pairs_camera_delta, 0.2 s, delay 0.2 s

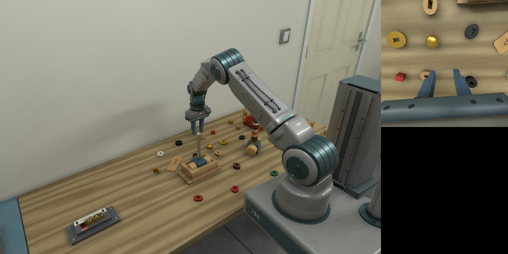R 35 20 1345, 3 87 49, -80 32 -51, 34. Base. Camera 769, -4 -87 -50

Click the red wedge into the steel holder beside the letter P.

position x=+61 y=-32 z=+69 rotation rx=+0.9 ry=+11.8 rz=+6.7 | base forward=+0 left=+0 turn_left=+0.0
